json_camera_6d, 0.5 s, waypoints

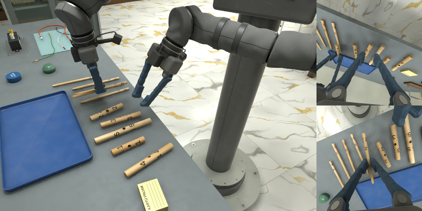R -191 -59 783, 10 75 66, 31 60 -73, 8. L -50 -24 727, -49 78 39, 60 63 -50, 28. Camera 526, 1 -77 -64
{"right": {"position": [-0.191, -0.059, 0.783], "rotation": [0.944, -0.280, 0.174, 0.314, 0.602, -0.734], "gripper": 0.008}, "left": {"position": [-0.050, -0.024, 0.727], "rotation": [0.634, 0.012, 0.773, 0.597, 0.627, -0.500], "gripper": 0.028}}

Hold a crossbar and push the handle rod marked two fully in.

{"right": {"position": [-0.251, -0.095, 0.763], "rotation": [0.894, -0.252, -0.371, -0.140, 0.629, -0.764], "gripper": 0.000}, "left": {"position": [-0.125, -0.040, 0.764], "rotation": [0.637, 0.017, 0.771, 0.590, 0.634, -0.501], "gripper": 0.028}}
